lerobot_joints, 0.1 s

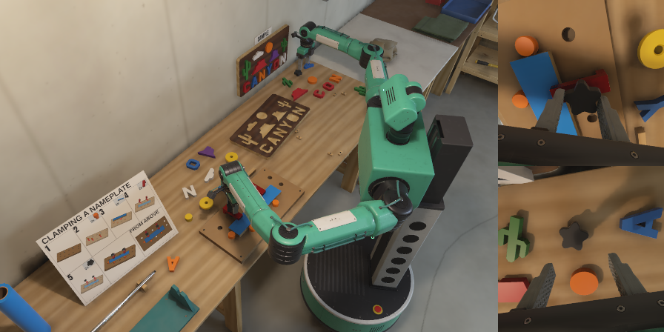R joints 81 91 -81 61 91 -90 -2, 398 -856 80, 1 1 -100, -48 -88 -1, 70. L joints 101 34 -105 93 -81 80 -89, 627 159 88, 1 0 -100, 56 -83 1, 43. Torso joints 579. Base. Camera 428 1086 1397, 9 -66 -75, -99 -14 0
{"right_j1.pos": 80.9, "right_j2.pos": 91.0, "right_j3.pos": -80.7, "right_j4.pos": 60.7, "right_j5.pos": 90.6, "right_j6.pos": -89.6, "right_j7.pos": -1.6, "right_grip.pos": 63, "left_j1.pos": 101.4, "left_j2.pos": 34.2, "left_j3.pos": -104.8, "left_j4.pos": 93.1, "left_j5.pos": -81.5, "left_j6.pos": 80.5, "left_j7.pos": -88.7, "left_grip.pos": 39, "t1.pos": 578.9, "forward.pos": 0.0, "left.pos": 0.0, "turn_left.pos": 0.0}

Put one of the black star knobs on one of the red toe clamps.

{"right_j1.pos": 80.9, "right_j2.pos": 91.0, "right_j3.pos": -80.7, "right_j4.pos": 60.6, "right_j5.pos": 90.6, "right_j6.pos": -89.6, "right_j7.pos": -1.6, "right_grip.pos": 63, "left_j1.pos": 100.2, "left_j2.pos": 34.4, "left_j3.pos": -103.2, "left_j4.pos": 93.0, "left_j5.pos": -83.1, "left_j6.pos": 81.9, "left_j7.pos": -117.0, "left_grip.pos": 30, "t1.pos": 578.9, "forward.pos": 0.1, "left.pos": -0.1, "turn_left.pos": 0.0}
